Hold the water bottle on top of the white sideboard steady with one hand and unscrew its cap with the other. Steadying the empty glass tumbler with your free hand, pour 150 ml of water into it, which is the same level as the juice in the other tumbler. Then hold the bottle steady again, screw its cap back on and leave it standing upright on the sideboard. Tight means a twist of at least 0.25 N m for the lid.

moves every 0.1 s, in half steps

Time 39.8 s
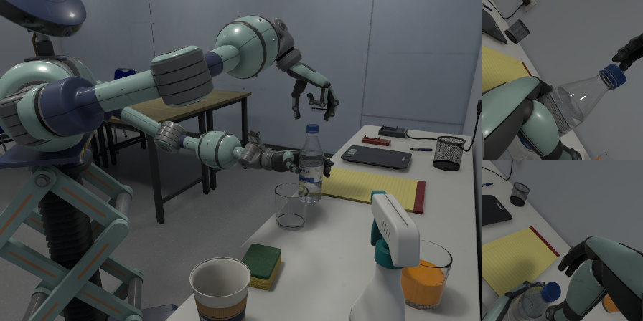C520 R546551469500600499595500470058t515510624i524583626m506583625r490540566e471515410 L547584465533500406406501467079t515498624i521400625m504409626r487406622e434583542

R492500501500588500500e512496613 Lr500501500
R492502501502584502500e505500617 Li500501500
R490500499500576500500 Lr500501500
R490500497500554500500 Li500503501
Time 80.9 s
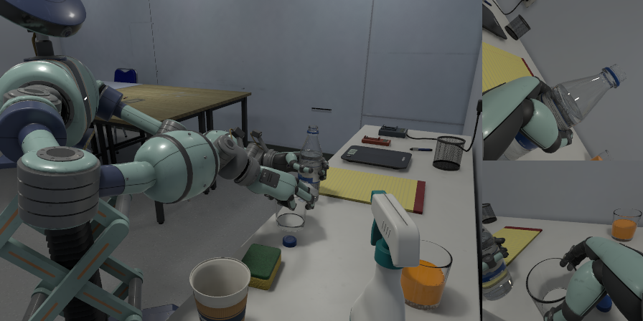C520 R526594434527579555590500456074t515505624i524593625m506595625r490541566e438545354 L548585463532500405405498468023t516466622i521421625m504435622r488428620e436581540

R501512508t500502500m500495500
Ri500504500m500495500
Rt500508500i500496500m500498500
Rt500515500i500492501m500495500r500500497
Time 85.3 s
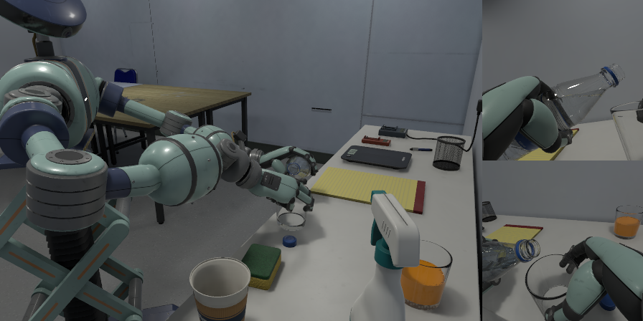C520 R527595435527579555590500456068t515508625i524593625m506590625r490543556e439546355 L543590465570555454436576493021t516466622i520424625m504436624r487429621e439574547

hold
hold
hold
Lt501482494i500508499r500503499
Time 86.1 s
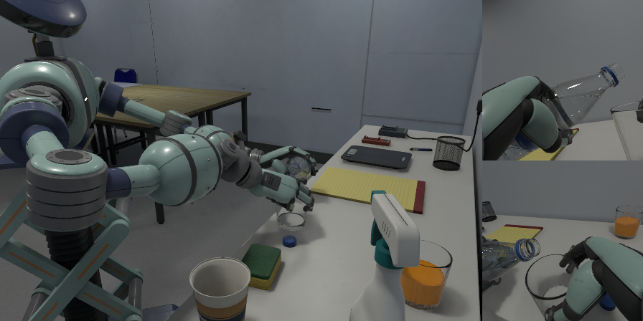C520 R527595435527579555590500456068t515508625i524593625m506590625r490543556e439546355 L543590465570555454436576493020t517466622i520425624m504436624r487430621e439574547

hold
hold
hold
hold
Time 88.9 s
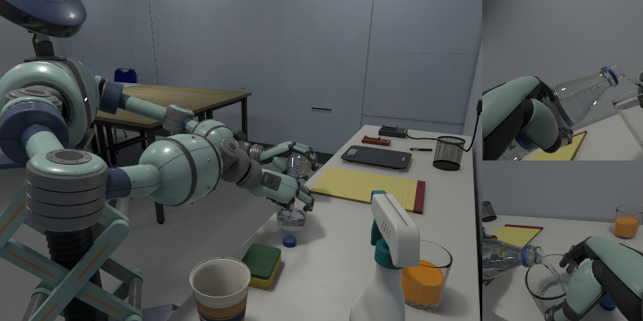C520 R527595435527579555590500456068t515508625i524593625m506590625r490543556e439546355 L544588466575557466443581510020t517466622i520425624m504436624r487430621e441569549

hold
L496492500
L496494500504500498500
L496492500
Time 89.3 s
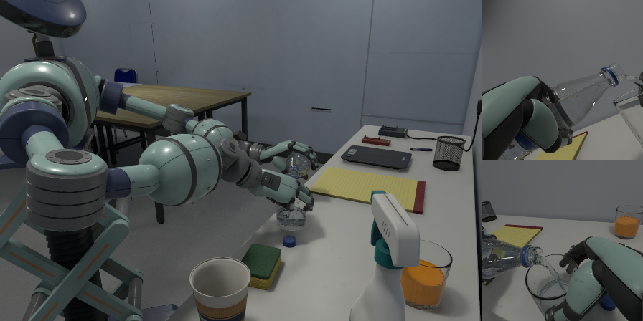C520 R527595435527579555590500456068t515508625i524593625m506590625r490543556e439546355 L544588467575557467443581512020t517466622i520425624m504436624r487430621e441569549

Le503492490
L494492500502500500500
L496492500504500498500
L496492500
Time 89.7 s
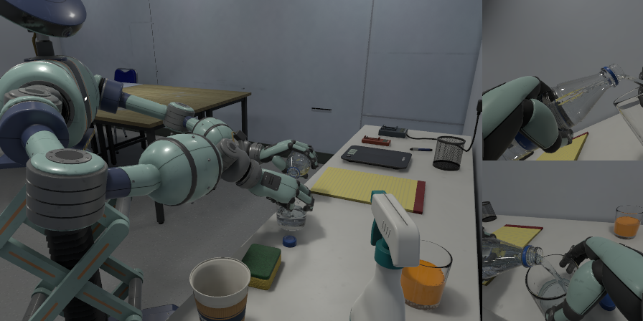C520 R527595435527579555590500456068t515508625i524593625m506590625r490543556e439545355 L544587467575557468443581513020t517466622i520425624m504436624r487430621e441567549

hold
L496492500502500500500
hold
hold
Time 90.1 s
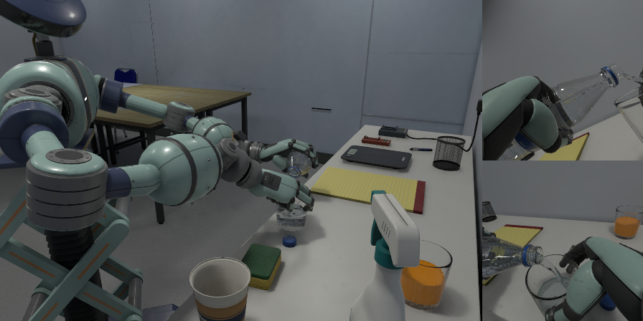C520 R527595435527579555590500456068t515508625i524593625m506590625r490543556e439545355 L544586467576557469444582514020t517466622i520425624m504436624r487430621e442566549

L494496500
hold
Rt500517499i499491501
hold
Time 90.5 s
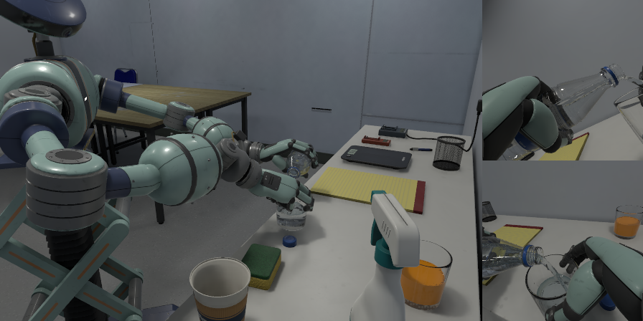C520 R527595435527579555590500456068t515508625i524593625m506590625r490543556e439545355 L544587467576557469444582514020t517466622i520425624m504436624r487430621e442566549

hold
hold
hold
hold
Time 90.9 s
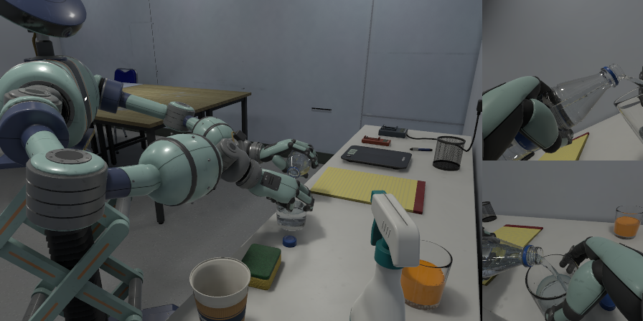C520 R527595435527579555590500456068t515508625i524593626m506590625r490543556e439545355 L544587467576557469444582514020t517466622i520425624m504436624r487430621e442567549

hold
hold
hold
hold
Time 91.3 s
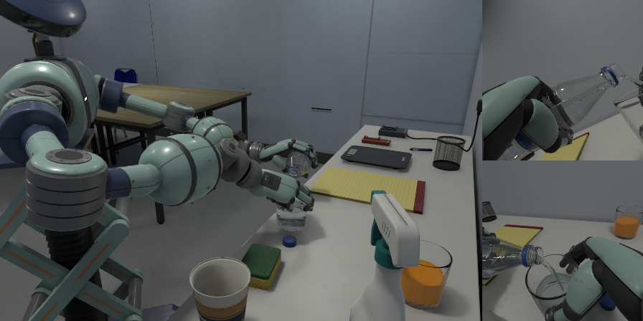C520 R527595435527579555590500456068t515508625i524593626m506590625r490543556e439545355 L544587467576557469444582514020t517466622i520425624m504436624r487430621e442566549

hold
hold
hold
hold
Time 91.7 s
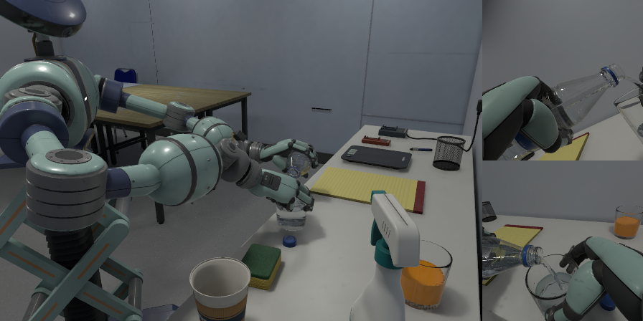C520 R527595435527579555590500456068t515508625i524593626m506590625r490543556e439545355 L544587467576557469444582514020t517466622i520425624m504436624r487430621e442566549

hold
hold
hold
hold
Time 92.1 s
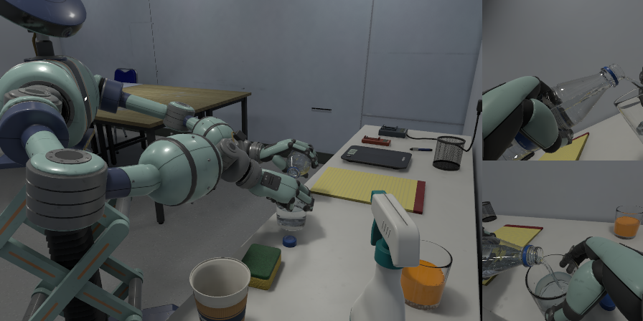C520 R527595435527579555590500456068t515508625i524593626m506590625r490543556e439545355 L544587467576557469444582514020t517466622i520425624m504436624r487430621e442566549

hold
hold
hold
hold
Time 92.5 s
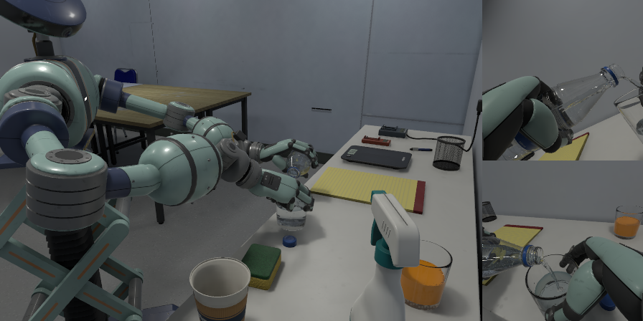C520 R527595435527579555590500456068t515508625i524593626m506590625r490543556e439545355 L544587467576557469444582514020t517466622i520425624m504436624r487430621e442566549

hold
hold
hold
hold
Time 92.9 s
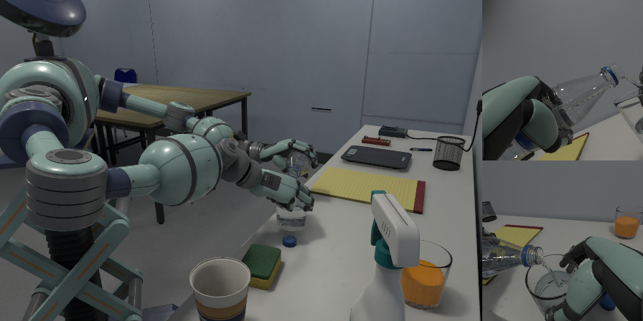C520 R527595435527579555590500456068t515508625i524593626m506590625r490543556e439545355 L544587467576557469444582514020t517466622i520425624m504436624r487430621e442566549

hold
L496498500500500500500
L494508500488500505500
L494516498473500510500
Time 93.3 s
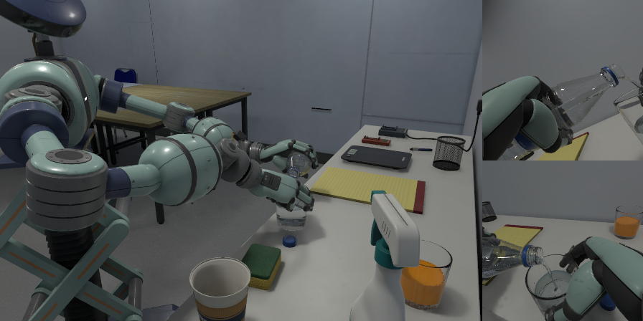C520 R527595435527579555590500456068t515508625i524593626m506590625r490543556e439545355 L544587466575557467443581512020t517466622i520425624m504436624r487430621e441568549

L492516493465500513500
L493506491465500513500
L492498493477500508500
Le501502486
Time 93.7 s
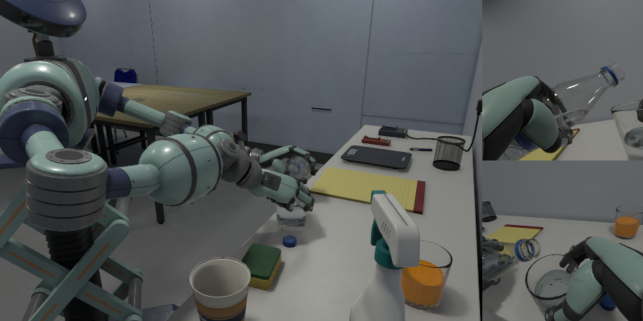C520 R527595435527579555590500456068t515508625i524593626m506590625r490543556e439545355 L543590465570555454436577494020t517466622i520425624m504436624r487430621e439575547

hold
L496496502
hold
hold
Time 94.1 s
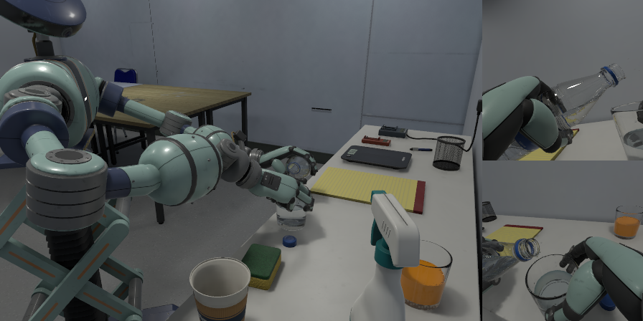C520 R527595435527579555590500456068t515508625i524593626m506590625r490543556e439545355 L543590465570555454436577493020t517466622i520425624m504436624r487430621e439574547

hold
hold
L496494500
Rt500509499i499495500m500495500 L496492500498500500500
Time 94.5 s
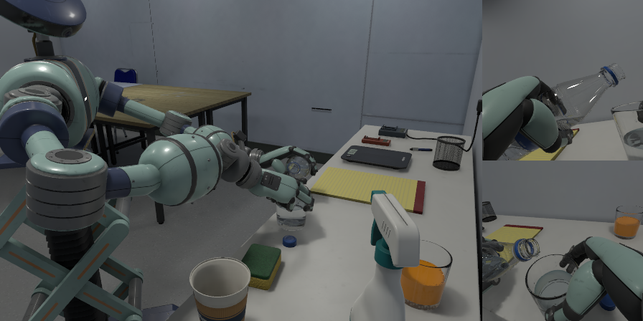C520 R527595435527579555590500456068t515508625i524593626m506590625r490543556e439545355 L543590465570555454436577493020t517466622i520425624m504436624r487430621e439574547

Rt500501500i500499500m500499500 L496488500494500502500
Rt500499500i500501500m500501500 L494486498488500505500
L496480498479500509500
R496498498t500499500i500501500m500501500 L496476498473500512500
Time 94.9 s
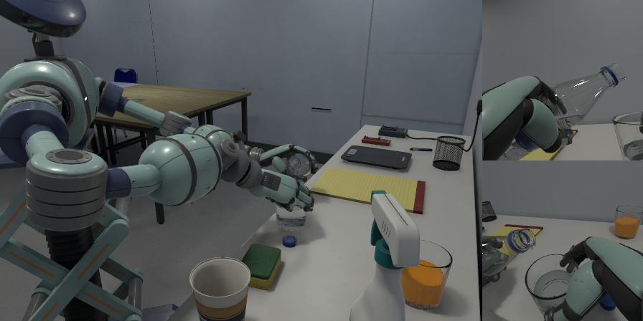C520 R527596435527579555590500456072t515506625i524594625m506591625r490543556e439546355 L543588464568552449433573486020t517466622i520425624m504436624r487430621e438575547

Ri500501500m500501500 L498474500469500512500e499504486
R496494498t500496500i500504500m500504500 L500474500469502512500e501502486
R494488494t500490500i500505501m500508500r500498504 L502474500471504510500e503498486
R491476485t500487500i500510499m500510500r500497506 L502476500471506512500e505496488
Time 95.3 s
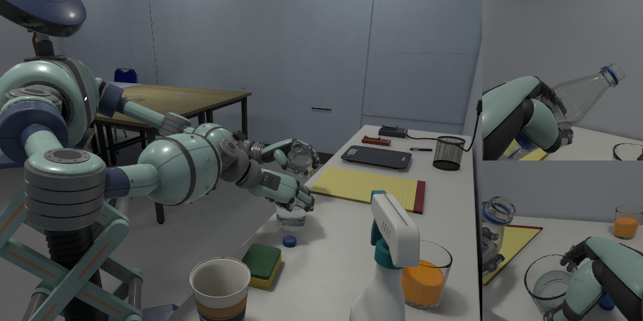C520 R526595435527579555590500456080t515502625i524599626m506595625r490542557e438545354 L544583464563545437427562472020t517466622i520425624m504436624r487430621e438576547

R484460473t500488499m500509500r500498508 L502478500471508512500e505494488
R481450464 L502480500471508512500e505494488
R481448460496498500500r500500504 L500482500471508512500e503498486
R485458463488494503500t500504500i500497500m500495500 L500482500471508514500e503498486
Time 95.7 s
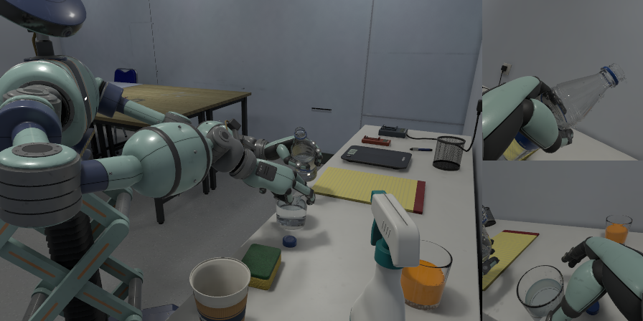C520 R523586428527579555590499456096t515490624i524605625m506604625r490540564e432541350 L545580463556535425420549464020t517466622i520425624m504436624r487430621e438575547

R494480468477488506500t500508501i500493501m500491500 L502482500473508514500e505492488
R502498472469484510500t500511500i500490500m500489500r500500501 L502482502473508514500e507490488
R504508474463480511500t500511500i500493499m500489500 L502484502473508514500e505496484
R504514478461480511500t500511500m500489500 L502486502473508516500e501502480
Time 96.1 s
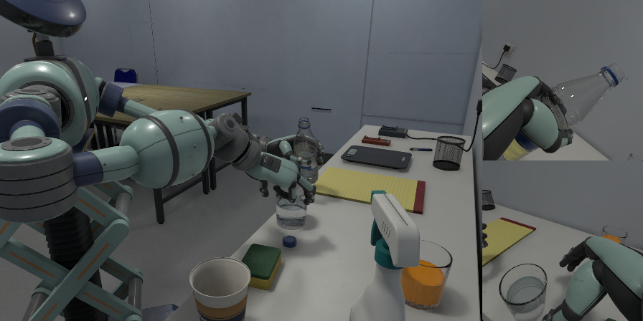C520 R523585422516590540594498467076t516502624i524593626m506592625r490540566e432539350 L546577463548524415414532461020t517466622i520425624m504436624r487430621e439574547

R503518480461480511500t499511500i500496499m500489500 L500492500473508516500e500506476
R503520482461480509500t500506500i500493500m500495500 L502496502473508516500e500508474
R503520484459480509500t500504500i500490500m500496500 L502500502473508516500
R501522488463482509500t500502500i500495500 L502502502473508516500
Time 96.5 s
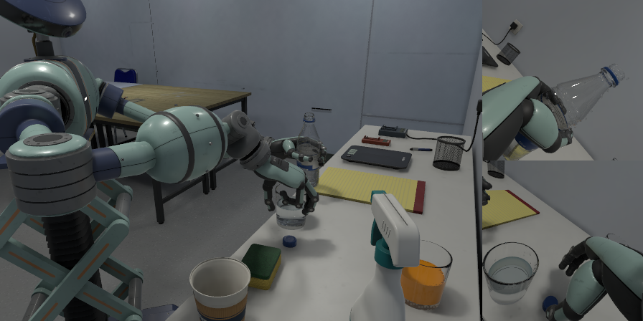C520 R524590417505599515598498482058t515511624i523585626m506583625r490540566e437539354 L547576463540511409409513461020t517466622i520425624m504436624r487430621e438576546

R500518496471486508500i500496500 L500504502475508516500
R498514498482490505500t500504500i500499500m500498500r500500499 L500510502481508515500
R498508500t500499500m500499500r500501500 L500520502489506509500
Rt500499500i500499500m500501500r500501500 L498528502496504504500
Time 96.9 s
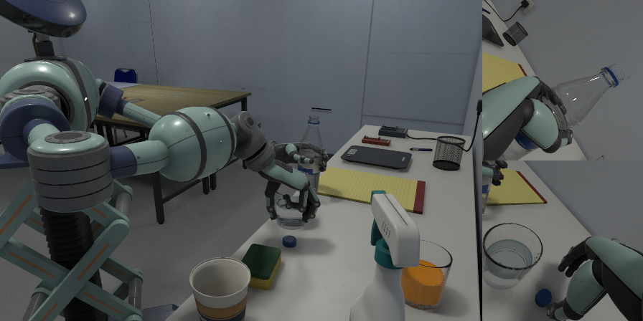C520 R524593416500600500599500490053t515514624i523582626m506581625r490540566e441540356 L548579463534501406406499466020t516466622i520425624m504436624r487430621e438578543

Rt500499500m500501500r500500501 L496530502
L494522500500502500500
R496498500 L494512500
L494504502
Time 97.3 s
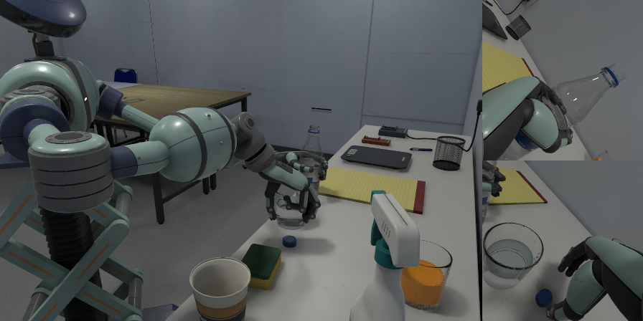C520 R524593416500600500599500490054t515512624i523581626m506582625r490540567e441540356 L548584463533500405405498467020t516465622i520425624m504436624r487430621e436581540

hold
hold
hold
R498512500 L496498502
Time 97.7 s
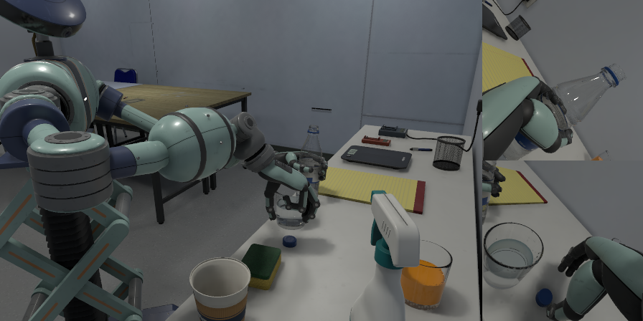C520 R524593416500600500599500490054t515512624i523581626m506582625r490540567e441540356 L548585463533501405405498467020t517465622i520425624m504436624r487430621e436581540

R498526500t500502500i500498500m500498500
R496544500t500505500i500495500m500495500
R496554500
R498554500t500505500i500495500m500495500
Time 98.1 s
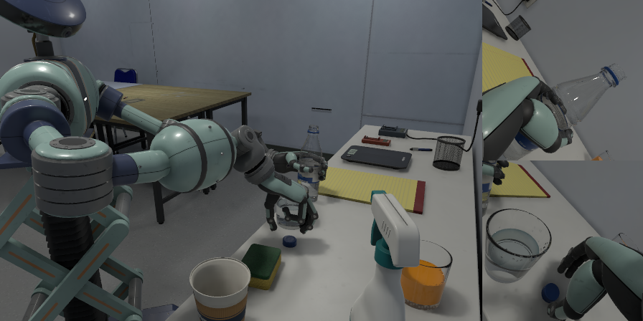C520 R524601416500600500599500490047t515516625i523577626m506578625r490540567e441542356 L548585463533501405406498467020t517465622i520425624m504436624r487430621e436581540

R498546500t500504500i500495500m500495500
R498530500t500504500
R498516500m500499500r500500499
R498506498t500508499i500496499m500496499r500500498
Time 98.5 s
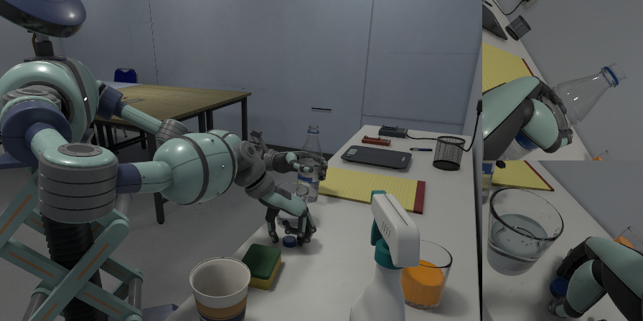C520 R524608416500600500599500490039t515519625i523573626m506573625r490540566e442544357 L547585463533501405406498467020t517465622i520425624m504436624r487430621e436581541

Rt501515497i500493498m500493498r500500497
Rt502518496i499491498m500492498r500500497
Rt501516496i499493499m500493498r500500497
Ri499494499r500500497
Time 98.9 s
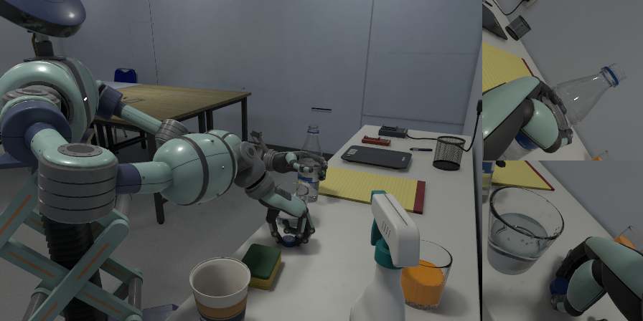C520 R524608416500600501599500490025t515527623i523567624m506568624r490540563e442544357 L547585463533501405406498467020t517465622i520425624m504436624r487430621e436581540

Ri500494499m500494499r500500497
Rt501512498i500493499r500500497
Rm500493499r500501497
Rt501513497r500501497
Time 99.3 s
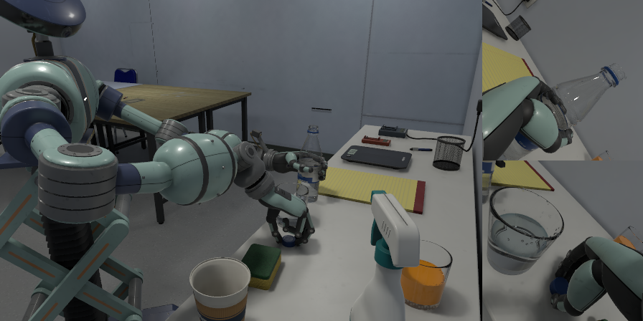C520 R524608416500600501599500490024t515528623i524566625m506567625r490541559e442544357 L547585463533501406406498467020t517465622i520425624m504436624r487430621e436581540

Rt501514496i499492498m499492497
R496498498
R496490498t501515496m500492497r500501499
R498468498498496500500
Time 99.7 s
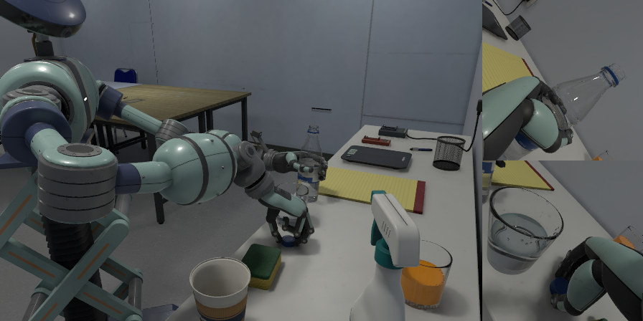C520 R524608416500600500599500490024t515528623i524566625m506567624r490541557e442544357 L548585463533501405406498467020t517465622i520425624m504436624r487430621e436581540

R498446500498488500500
R498428500500474500500r500501499
R500420504500462498500
R505414512500454498500e510476505
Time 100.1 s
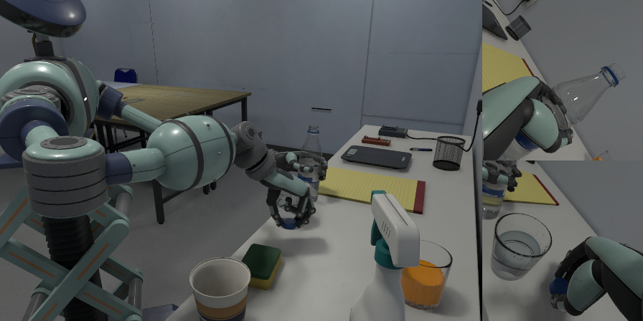C520 R524595416500600500600500506024t515528624i524566625m507567624r490543556e439541355 L548585463533501406406498467020t517465622i520425624m504436624r487430621e436581541

R508410525500450500500
R513404537500448500500
R517404545500448500500
R517404545498448500500
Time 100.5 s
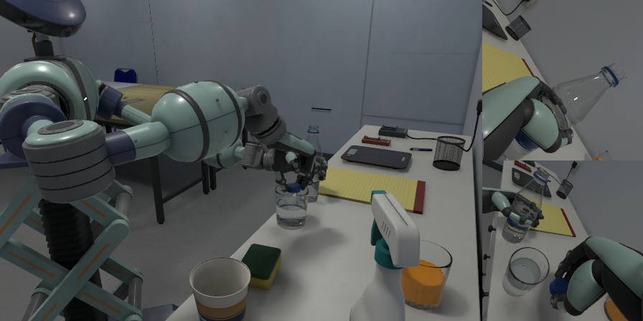C520 R526578422500600500593500537024t515528624i524566625m507567624r490543556e442536357 L548585463533501405406498467020t517465622i520425624m504436624r487430621e436581540

R517404545498448498500
R515404545500448498500
R517408545500450500500e567468571
R518420551500450500500e570468581
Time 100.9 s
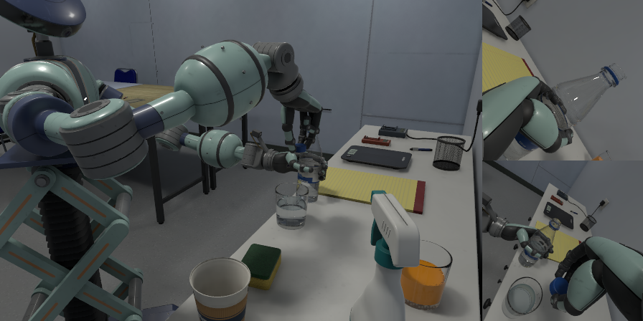C520 R531557432500600500570500572024t515528624i524566625m507567624r490543556e452530366 L548585463533501406406498467020t517465622i520425624m504436624r487430621e436581541

R522436560500450500500e571472593
R527464572500448500500
R532486583498448498500
R534500587498450498500
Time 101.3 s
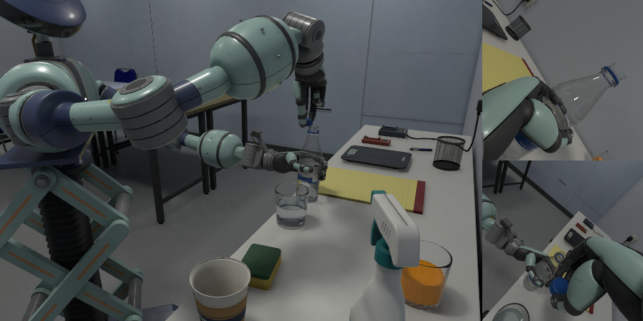C520 R537547447500600500538500592024t515528624i524566625m507567624r490543556e464525384 L548585463533501406406498467020t517465622i520425624m504436624r487430621e436581541

R530504582498454498500
R521504568500462500500
R512502553500470500500
R507502541500476500500
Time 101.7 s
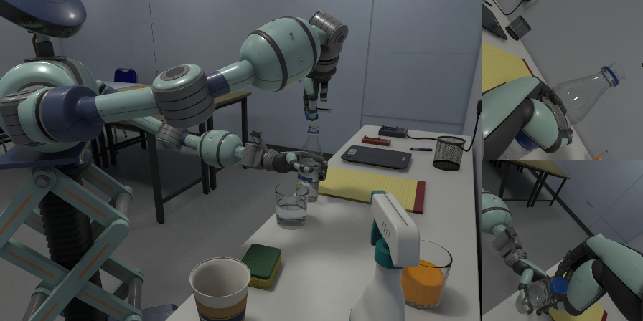C520 R544548462499600500510500599024t515528624i524566625m507567624r490543556e472523406 L548585463533501406406498467020t517465622i520425624m504436624r487430621e436581541

R504504534500480498500
R498506528500486500500
R491506517498494500500
R486504505498498500500
